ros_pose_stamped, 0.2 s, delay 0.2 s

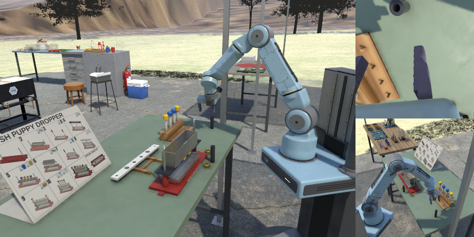R 349 -379 129, -17 -25 -95, -82 58 0, 66. Camera 799 1012 596, -17 -93 -33, -98 19 -2
pose: {position: {x: 0.3488, y: -0.3790, z: 0.1289}, orientation: {x: 0.455, y: -0.877, z: 0.071, w: 0.136}}
gripper: {position: 0.0657}

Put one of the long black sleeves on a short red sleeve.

pose: {position: {x: 0.3230, y: -0.4235, z: 0.1118}, orientation: {x: 0.455, y: -0.874, z: 0.078, w: 0.153}}
